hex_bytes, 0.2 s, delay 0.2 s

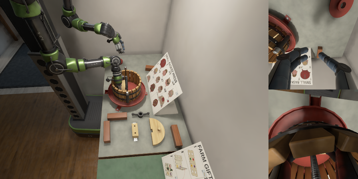R -106 840 700, 2 99 13, -23 -12 97, 26, tips 0 -22 145, 12 21 147, -12 21 146. L -90 709 1000, 41 91 -9, 21 0 98, 27, tips 0 23 145, 12 -22 146, -12 -22 146. Base. Camera 950, 1 78 63, 100 -1 0

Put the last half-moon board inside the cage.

7F183A67A800800800CB8800800800800800800800800800800800800800800800C82800800800800800800800800800800800800
